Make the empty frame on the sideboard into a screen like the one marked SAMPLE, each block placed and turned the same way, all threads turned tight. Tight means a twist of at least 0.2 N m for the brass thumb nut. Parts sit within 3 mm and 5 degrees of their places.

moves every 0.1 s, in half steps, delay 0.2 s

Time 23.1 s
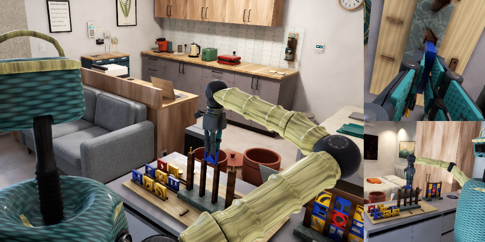C521 R534633529499600500567500574011e604591432

R498510499
R498510499
R500510500
R499510502
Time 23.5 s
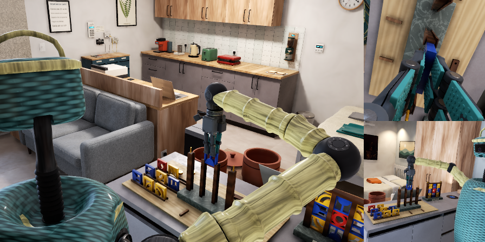C521 R534635529499600500567500574011e604592432

R497510500
R498510499
R498510499
R500512500
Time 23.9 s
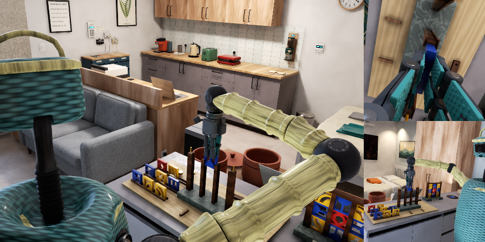C521 R534638529499600500567500574011e605593432

R499510502
R497510500
R498510499
R498510499
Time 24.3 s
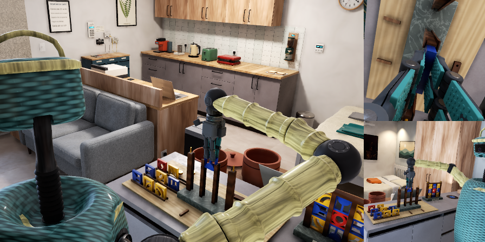C521 R534640529499600500567501574011e605594432

R498510499
R497510500
R497510500
R498508499
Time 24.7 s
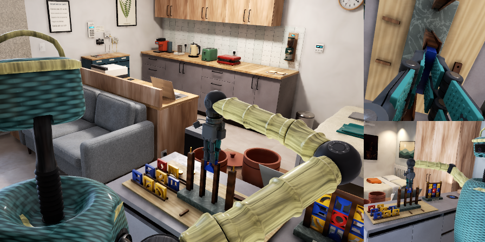C521 R534643529499600500567500574011e605594432

hold
hold
hold
R499514502
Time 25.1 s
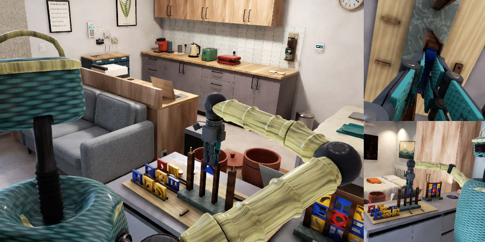C521 R534645529499600500567500574011e606595432

R499530502
R498546499
R498556499
R498560499
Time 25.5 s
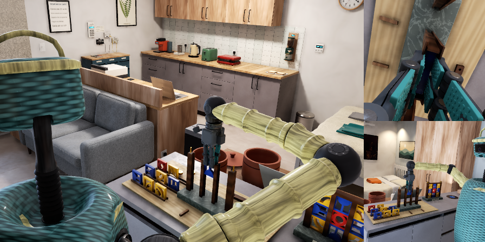C521 R534649529499600500567500574011e606596432

R498558499
R497552500e506528505
R498542499e505522504
R498530499
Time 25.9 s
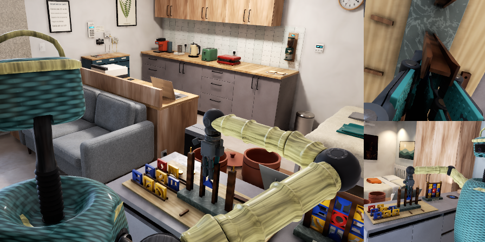C521 R534662529499600500567500574011e607600433

R498516499501500498528
R498508499
hold
hold
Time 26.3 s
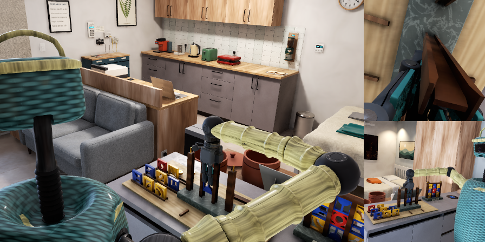C521 R534668529500600501567500574016e608603433

R500496500
R499482502
R497464500
R498436499
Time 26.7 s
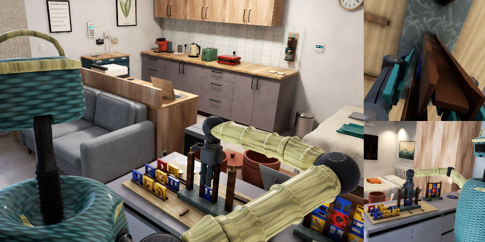C521 R534668529500600501567500574040e608603433

R498412499
R497398500
R497396503e490470499
R498400512
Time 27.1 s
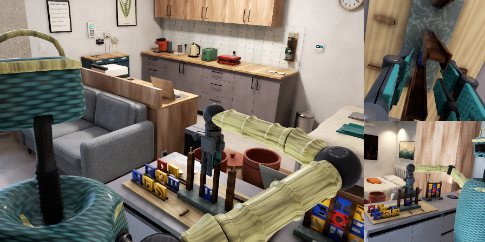C521 R534652529500600501567500574040e607598432

R496414523
R492446546
R488484566
R487522583500502500500
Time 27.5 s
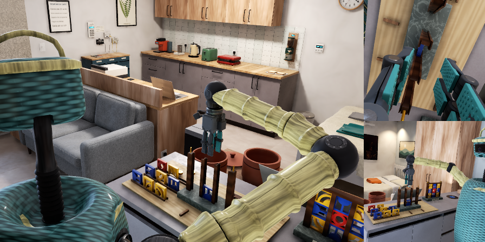C521 R533632532499600501567500574040e603591433

R483546588
R477558586
R467560582
R458560577
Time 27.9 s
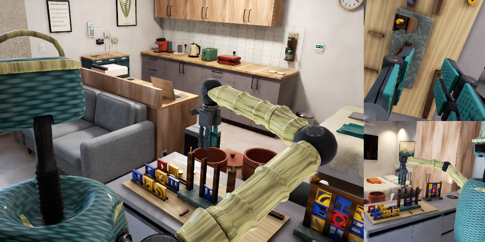C521 R530638550499600500567501574040e595589446

R449560572e452524566
R442560566e449528567
R435560561
R429560555
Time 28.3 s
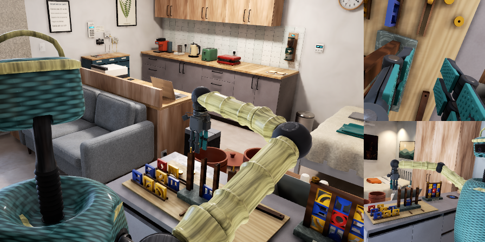C521 R521650566499600500567501574040e585593461

R425558549
R421556543
R425556539
R441560529
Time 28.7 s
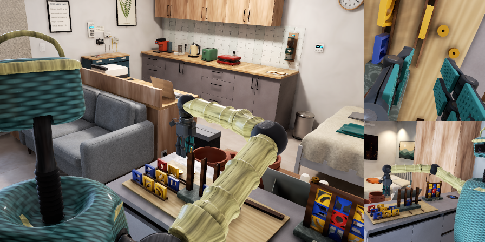C521 R506662578499600500567500574040e572598474

R463558516
R485546506
R496530502
R498514499
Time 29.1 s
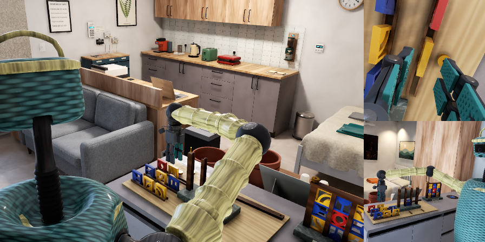C521 R495674583499600500567500574040e562603483

R498504499
hold
hold
hold
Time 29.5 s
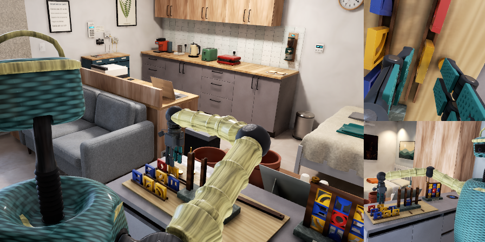C521 R495677583499600501567500574040e562605483

hold
R500500500
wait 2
R500516500
R498530499
R498532499
